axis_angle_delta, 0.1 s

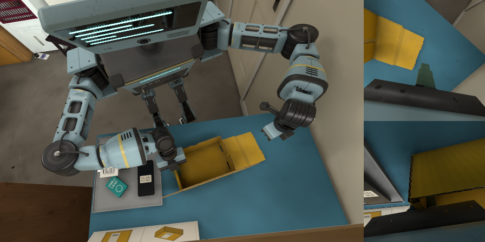R 513 -86 25, 51 -4 -86, 4 100 -2, 9. L 523 317 104, 0 0 -100, -11 99 0, 0. Base. Camera 618 -31 798, -38 6 -92, 36 93 -9

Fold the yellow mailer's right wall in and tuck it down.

right position: 0.0 -0.5 -1.3; rotation: -0.90 -0.21 0.39 1.3; gripper: 0.6
left position: -1.1 -0.3 -0.7; rotation: 0.00 -0.01 -1.00 11.6
base: 0.0 0.0 0.0
